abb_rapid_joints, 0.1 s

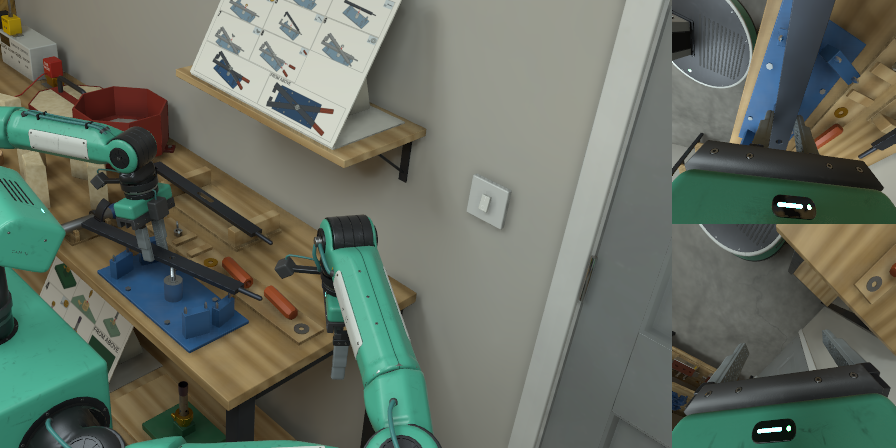R joints 111 52 -85 110 -69 106 -78, 501 -250 958, -1 0 -100, 64 77 0, 110. L joints 125 57 -103 123 116 -82 -10, 457 206 921, 6 -20 -98, 97 26 1, 30. Torso joints 403. Base. Camera -256 -941 1830, 62 58 -53, 72 -69 8
T_ROB_R: MoveAbsJ [111.4,52.1,-84.7,110.0,-69.0,105.7,-78.5], vmax, fine, tool0;
T_ROB_R: g_MoveTo 110.0;
T_ROB_L: MoveAbsJ [124.8,56.5,-103.0,122.8,116.2,-81.7,-10.2], vmax, fine, tool0;
T_ROB_L: g_MoveTo 29.7;
Set_torso [402.9];
Set_base [0.0,0.0,0.0];

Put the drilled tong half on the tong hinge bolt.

T_ROB_R: MoveAbsJ [111.4,52.1,-84.7,110.1,-69.0,105.7,-78.4], vmax, fine, tool0;
T_ROB_L: MoveAbsJ [125.0,56.3,-102.9,123.0,116.1,-81.7,-9.5], vmax, fine, tool0;
T_ROB_L: g_MoveTo 15.0;
